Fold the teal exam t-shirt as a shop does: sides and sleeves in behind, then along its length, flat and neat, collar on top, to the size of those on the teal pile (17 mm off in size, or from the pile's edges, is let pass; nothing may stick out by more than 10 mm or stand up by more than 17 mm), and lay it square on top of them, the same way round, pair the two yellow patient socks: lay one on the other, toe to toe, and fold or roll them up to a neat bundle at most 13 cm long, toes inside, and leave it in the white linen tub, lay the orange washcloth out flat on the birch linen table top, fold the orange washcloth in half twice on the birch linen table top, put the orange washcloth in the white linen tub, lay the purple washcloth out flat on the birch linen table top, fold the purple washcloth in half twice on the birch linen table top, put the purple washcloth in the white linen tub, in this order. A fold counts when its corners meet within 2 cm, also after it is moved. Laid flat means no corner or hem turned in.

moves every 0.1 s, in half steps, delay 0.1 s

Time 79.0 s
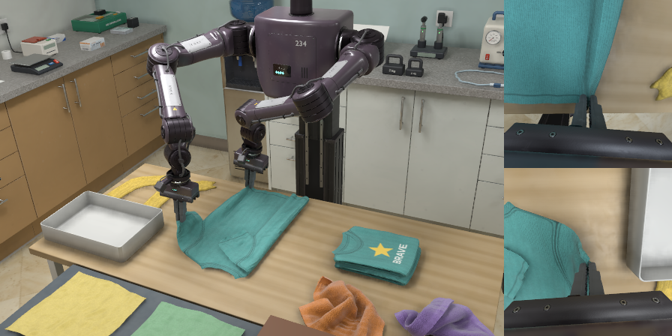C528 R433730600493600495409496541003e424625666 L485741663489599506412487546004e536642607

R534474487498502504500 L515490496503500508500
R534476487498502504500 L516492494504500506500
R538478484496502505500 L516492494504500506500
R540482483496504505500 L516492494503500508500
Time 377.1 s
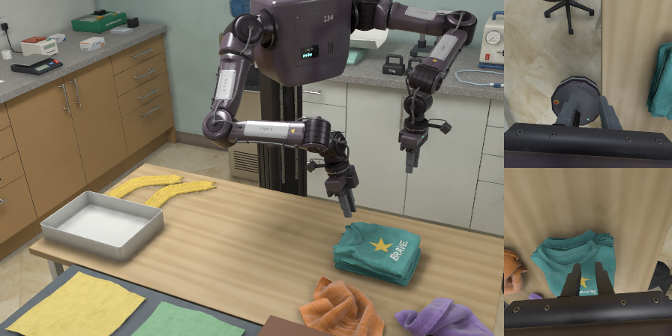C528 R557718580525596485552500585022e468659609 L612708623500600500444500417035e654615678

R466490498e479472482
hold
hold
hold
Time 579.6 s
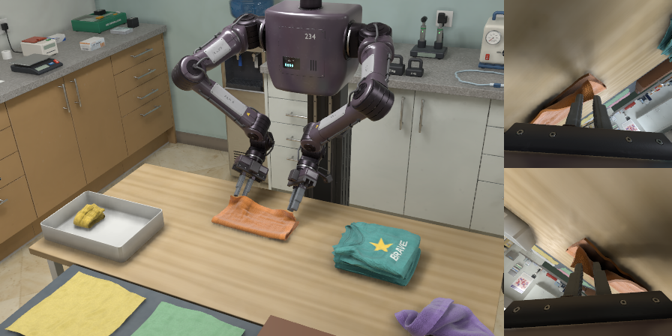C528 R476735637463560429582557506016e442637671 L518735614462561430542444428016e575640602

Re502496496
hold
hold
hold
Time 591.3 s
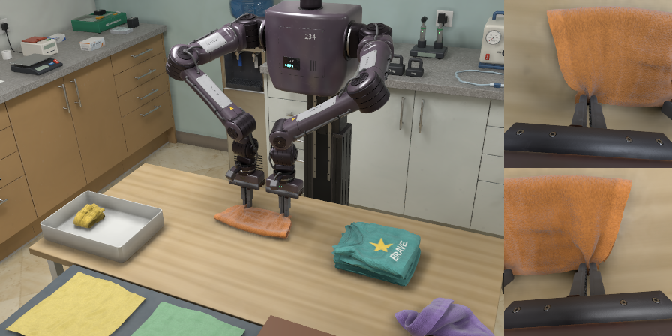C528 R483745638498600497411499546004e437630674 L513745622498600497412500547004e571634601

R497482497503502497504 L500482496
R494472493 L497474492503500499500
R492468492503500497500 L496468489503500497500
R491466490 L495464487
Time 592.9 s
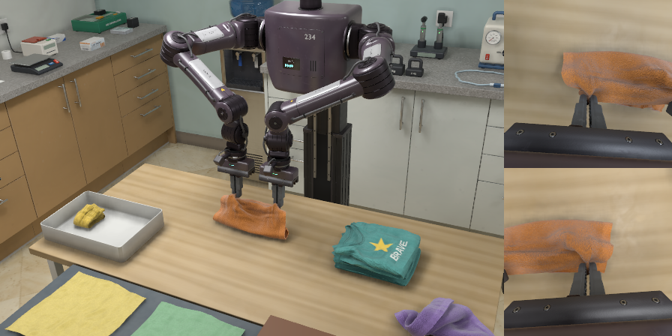C528 R475728627496600492412500547004e434619677 L508728609496600493412499547004e574624600

hold
hold
hold
R499494497499500502500 L501494498498500499500
R496488494497500503500 L499488493496500500500
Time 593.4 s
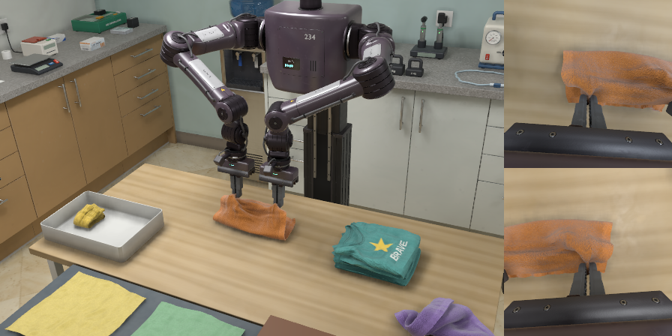C528 R475728627496600492412500547004e434619677 L508728609496600493412499547004e574624600

R493484491 L496484489
R493484491497500503500 L493484491497500503500
R494484489497500503500e503484497 L494484489495500502500
R495484487495500502500 L495484487495500502500
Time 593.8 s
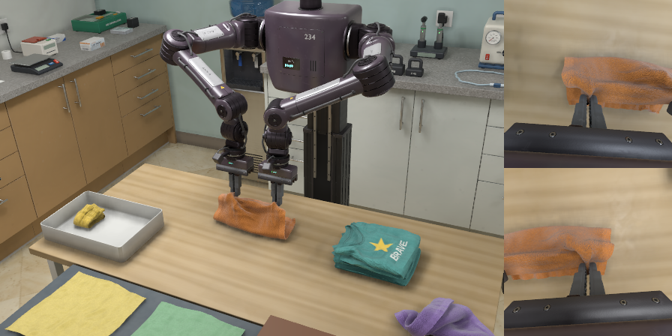C528 R474725625495599490412500547004e434617677 L507725607495599490412500547004e574622600

R493484486495500502500 L493484486495500502500
R491484485494500504500 L493486486495500502500
R491486485494500504500 L492486483495500502500
R492488483496500505500 L492488483495500502500
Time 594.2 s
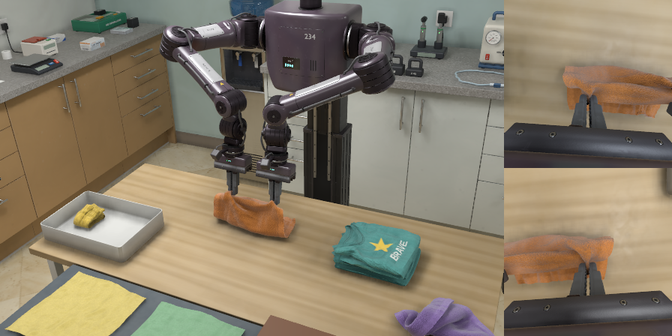C528 R472722621493599486412500547004e434615677 L505722604493599487412500547004e574620600

R491490481496500505500 L493490482494502504500
R491492481495500502500 L492492479494502504500
R489494480495500502500 L490494478495500502500e490494502
R486496477495500502500 L488496477496500500500e483494504
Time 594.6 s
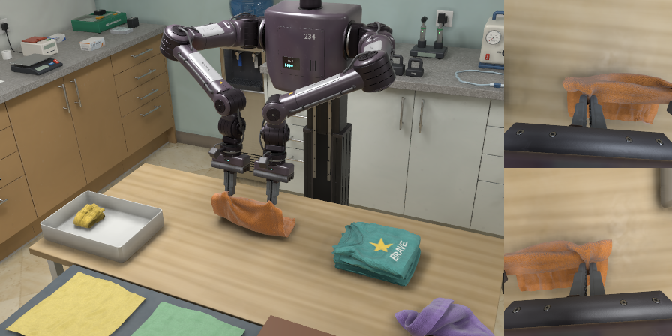C528 R470720617491598483412500547004e434614677 L503720599491598483412500548004e574619600

R485498474497500503500 L485498474496500500500
R484500471497500503500 L484500471497500503500
R485500469 L485500469
R485498469497500501500 L485498469497500501500
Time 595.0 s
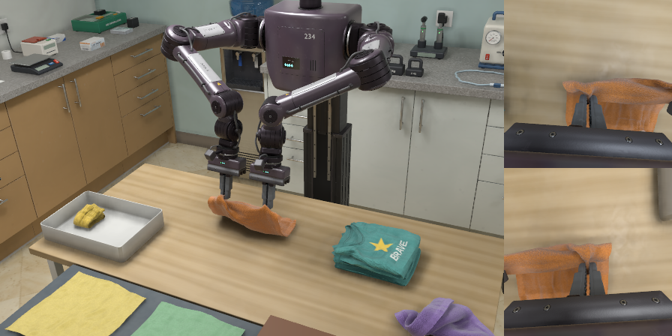C528 R466720611489597480412500547004e436614675 L499720593490597480412500548004e572618600

R486498472497500501500 L486498472496500500500
R488498477497500503500 L488498477
R491498485 L493498486497500503500
R496498494497500501500 L498498495
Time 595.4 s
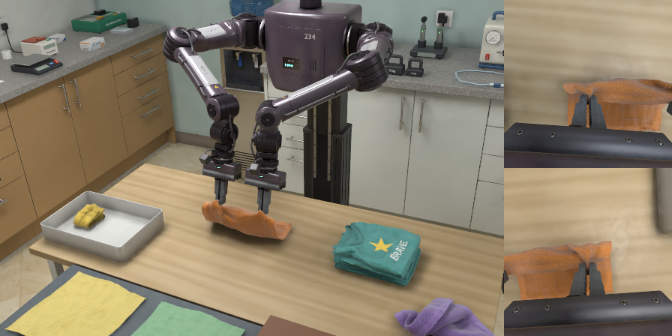C528 R463720604488597479412499547004e437615674 L496720587489597478412501548004e570619601

R504502506 L505502504500500500500
R508506517503500499500 L511506516503500499500
R512510527 L515510526503500497500
R515510531503500497500 L516512529
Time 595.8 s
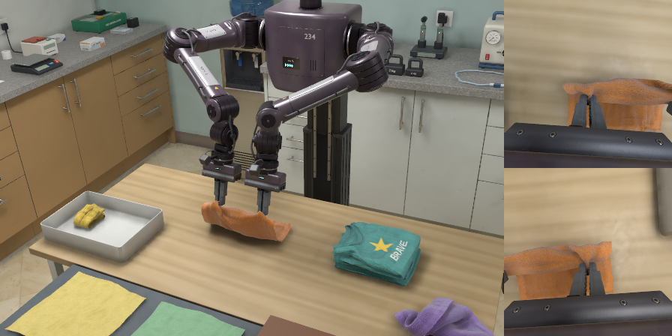C528 R463721604488597479412500547004e437615674 L496721587489597478412500548004e570619601

R510506522 L511506520
hold
hold
L502500501
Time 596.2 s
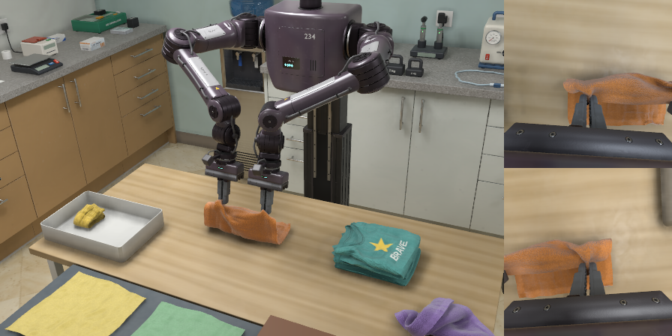C528 R465722608489597480412500547004e436616675 L498722591489597479412501548004e571620600

hold
R503502508 L504502506503500499500
R511508520502500501500 L511508520
R516514529503500499500 L516512529503500499500
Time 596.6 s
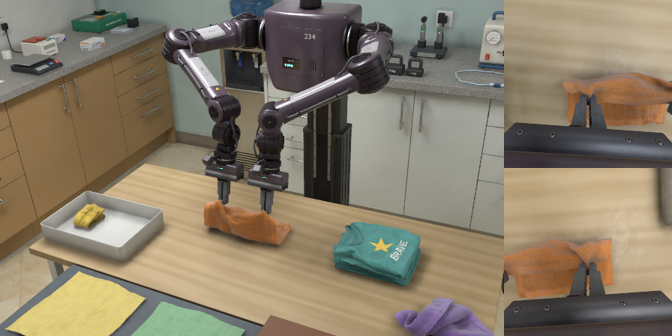C528 R465723609489597480412500547004e436616675 L498723591490597480412500548004e571620600

R516514529503500497500 L518514530503500497500
R514514528505500498500 L517514527505500498500
R513516525505500498500e504506495 L515516526505500498500
R513518525506500496500e504506495 L514518523506500496500
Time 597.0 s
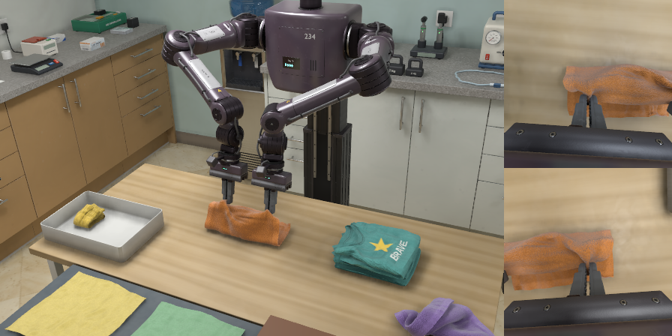C528 R469726615491598483412500547004e435618675 L501726597491598483412500548004e572622600

R511518524506500496500 L512518523506500496500e490506502
R512516523505500498500 L512518523503500497500e493504501
R512516523505500498500 L512516523503500497500e497512501
R512518523505500498500 L514516523506500496500e495516502
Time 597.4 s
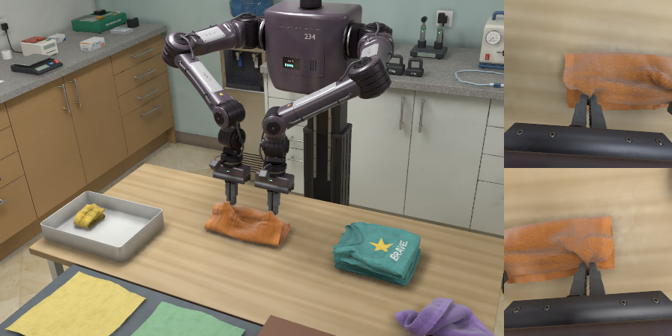C528 R471730619493599487412500548004e436620675 L504730602493599487412500548004e572624600

R511516520505500498500 L513514521
R510516522505500498500 L513518521503500497500
R511516520503500497500 L512516518505500498500
R511516520503500497500 L510516517505500498500
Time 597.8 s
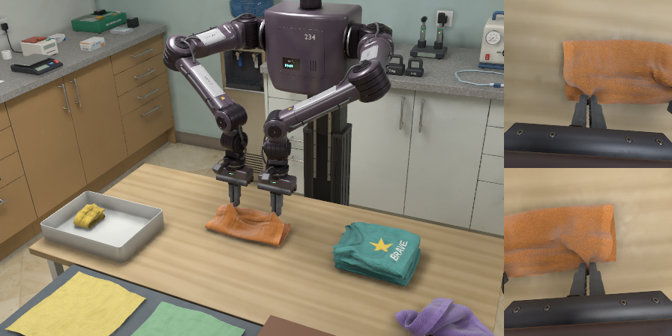C528 R473734624495599491412500548004e436622675 L506734606495599490412501548004e572626600

R509514519505500498500 L510516517505500498500
R510514517505500498500 L510516517503500497500
R508514517505500498500 L510514517503500497500
R508514517 L511512516503500497500
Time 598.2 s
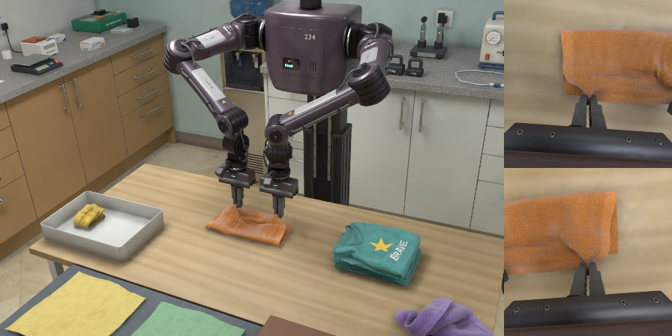C528 R476738627497600495412500548004e436625674 L508738610497600494412500548004e572629601

R509512515503500499500 L509512515503500497500
R509510515503500497500 L509510515503500497500
R506510516503500497500 L509510515503500497500
R507510514503500499500 L509508515503500497500
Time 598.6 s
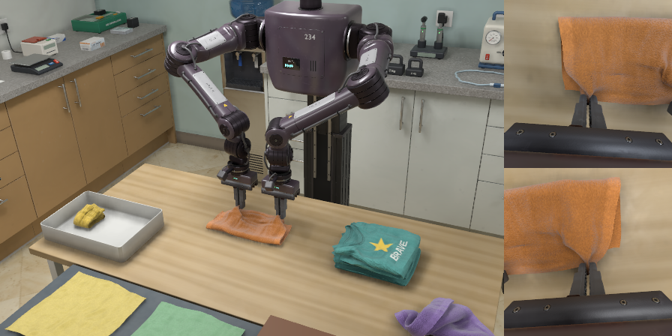C528 R477741630498600498412500548004e436627674 L510741613499600497412501548004e571631601

R507508514503500499500 L508508512503500499500
R504504511503500499500 L507506509503500499500
R504502506
R501500503
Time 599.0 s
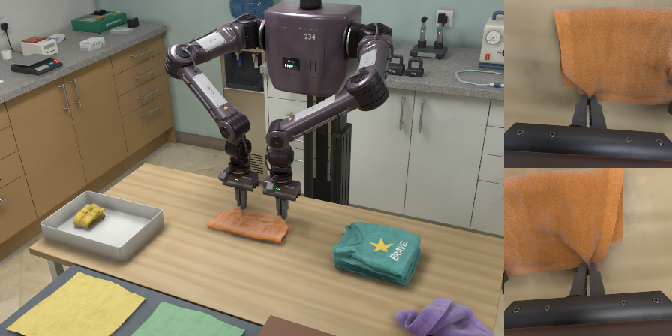C528 R478743633500600500412500548004e436628675 L511743615500600500412501548004e571632601

hold
hold
hold
R498492499 L500492500
R497484497 L499484497
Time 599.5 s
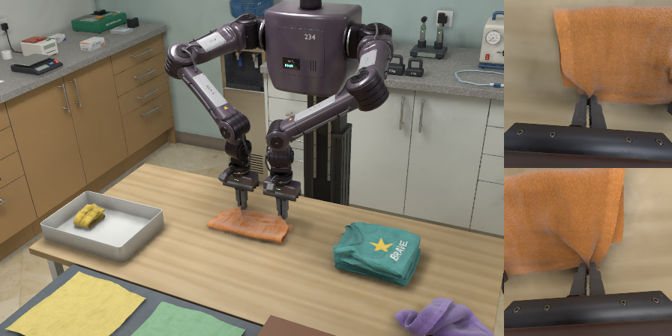C528 R478743633500600500412500548004e436628674 L511743616501600500412501548004e571633601

R496478494 L498480495500498500500
R495476491 L496478494
R493476491 L495476491
R493476491 L496474489
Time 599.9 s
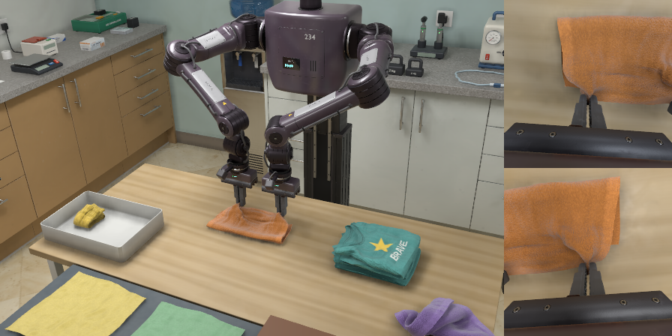C528 R477738631500600500412500548004e436626675 L510739614500600500412500547004e572631601

R493474486500498500500 L494474489499500502500
R491472485 L493474486
R490472483497500503500 L492472483497500503500
R489470480 L490472483495500502500
